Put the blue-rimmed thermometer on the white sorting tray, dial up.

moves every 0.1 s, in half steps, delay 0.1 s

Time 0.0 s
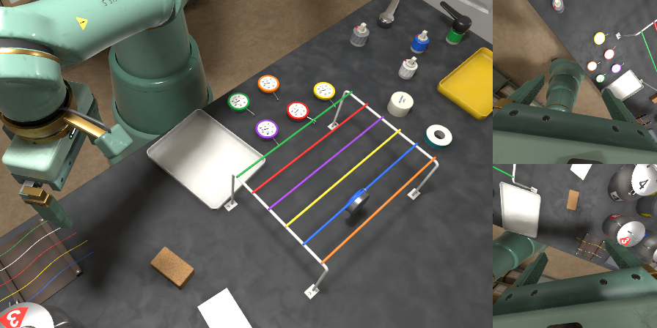C559 R452621317500600501481501402110e482582380 L530614441500600499481499402110e522571513

hold
R500504500 L500504500e510492503
R500516500e512508496 L498516501e528484507
R498532501e520518493 L500532503e537488510
R498544501e516530495 L501546502e535498506
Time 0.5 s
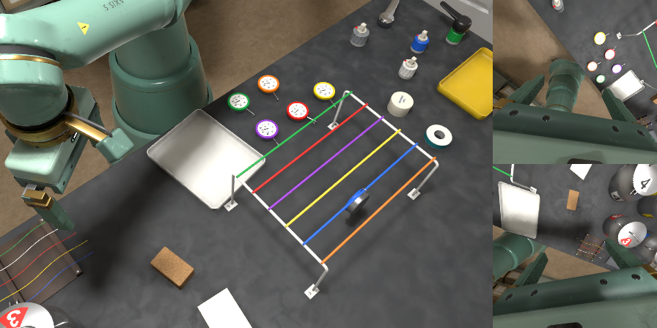C559 R452624317500600501481501402110e483583380 L530616441500600499481499402110e525570513

R500552500e509538498 L501554502e528506504
R500548500e509538498 L500548503e521512502
R500542500e510536497 L500542503e518516501
R500540500e509536496 L500540500e517516500
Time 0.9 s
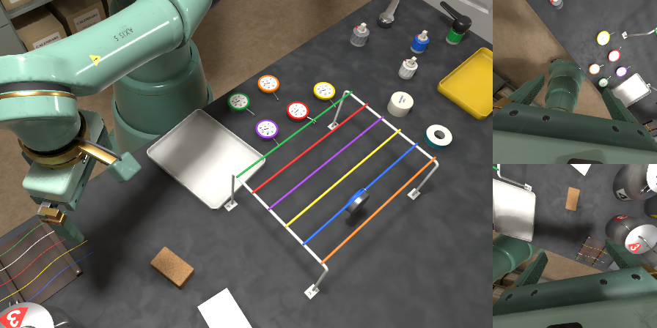C559 R452635317500600501481501402110e486590380 L530627441500600499481499402110e531571514

R498540501e509536496 L500540500e518516497
R498538501e511534494 L500538500e518514497
R500538500e515532494 L500536503501498502500e518510497
R500528500e517526490 L500526503e522504496
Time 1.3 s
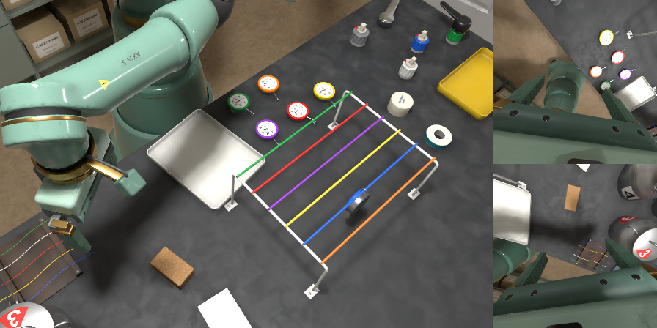C559 R452644317500600501481501402110e488598379 L530636441500600499481499402110e534574514

R500514500e516512491 L500512500e518490497
Re509500496 Le510486497
R498498501
hold
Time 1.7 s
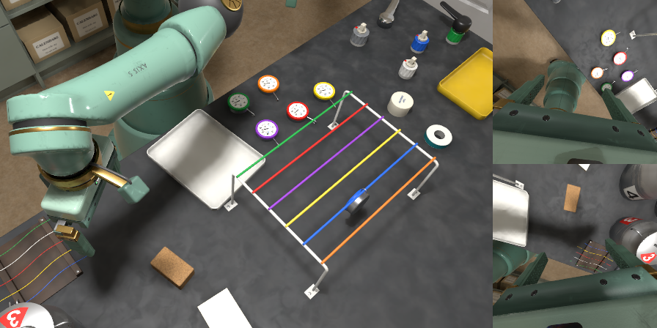C559 R452646317500600501481501402110e491601377 L530638441500600500481499402110e538573513

L498502501
R503500500500500500465
R526500505499506498500
R560500513496514495500
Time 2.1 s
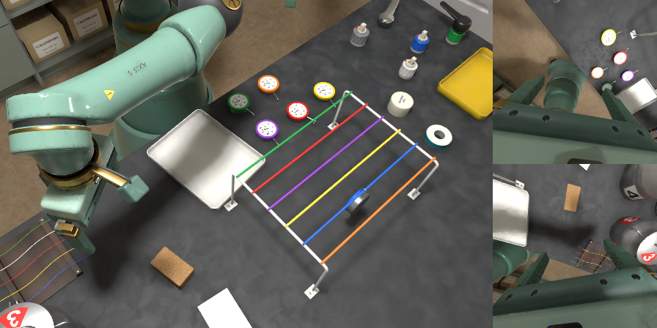C559 R452646317500600501481501402089e491601377 L530639441500600500481500402110e538573513

R584500519494516492500
R592498523496516491500
R598496524496516491500
R598496524496518491500
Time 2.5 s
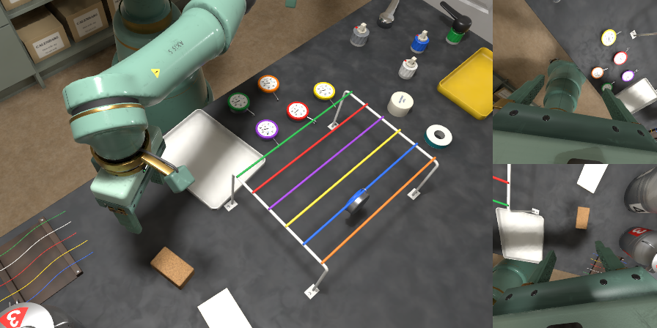C559 R471646322505600497469499405075e496600387 L530639441500600500481500402110e538573513

R598496524497518492500
R599494526497516492500
R596492525496516491500
R596492525496518491500
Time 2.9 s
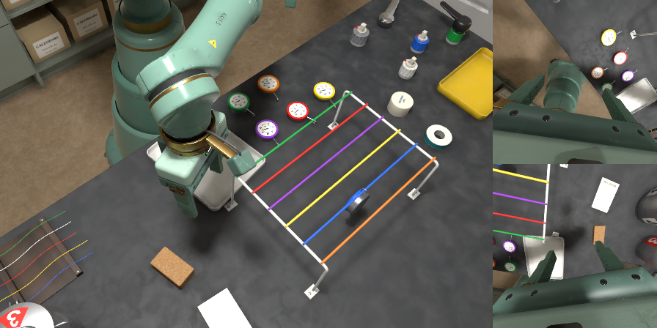C559 R492645327510599493457498410075e501597400 L530639441500600500481500402110e538573513

R595492524494518492500
R595492524494516492500
R598492524496516491500
R596494525496516491500
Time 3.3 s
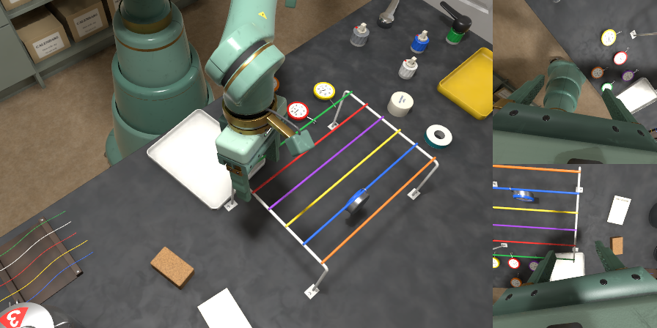C559 R513643333514598488445497416075e504594411 L530639441500600500481500402110e538573513

R595496524496518491500
R597498522496518491500e500494523
R598502521496516491500e492504513
R594508519494516492500e486520501
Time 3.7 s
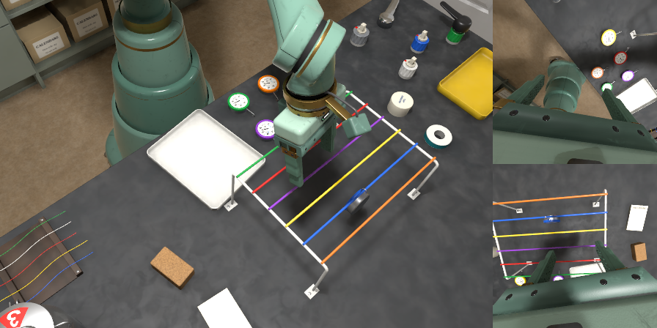C559 R534643338518597482435498424075e505591417 L530639441500600500481499402110e538573513

R582520513494518492500e477532490
R565530506496516491500e474536479
R539528498498510494500e479530478
R516522495e484522482
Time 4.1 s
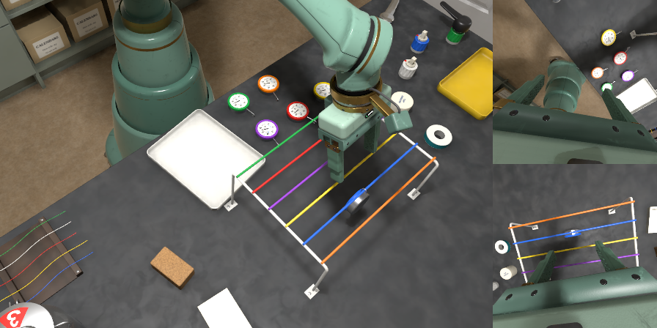C559 R550647341520595477426499433075e501596415 L530639441500600499481499402110e538573513

R503510498e490512490
hold
hold
hold
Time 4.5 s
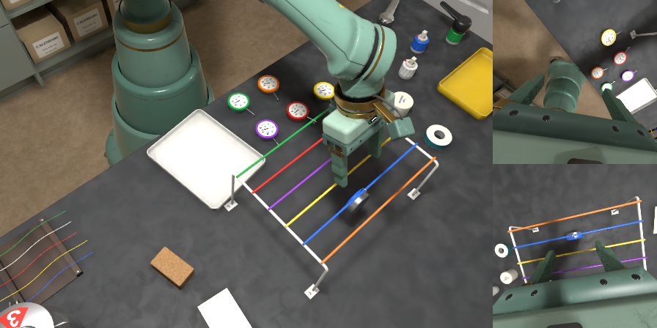C559 R552649340521595477426500433075e499599412 L530639441500600500481499402110e538573513

R503530498500502500500
R506558495
R508568491502502499500
R509562486
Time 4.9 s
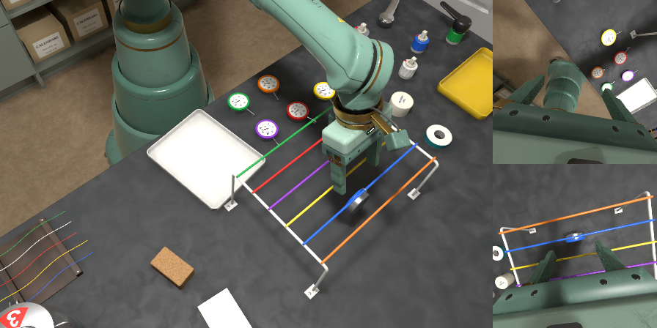C559 R553657340520595477425500434075e498600411 L530639441500600499481499402110e538573513

R511556484
R510552487
R509540488
R506528491
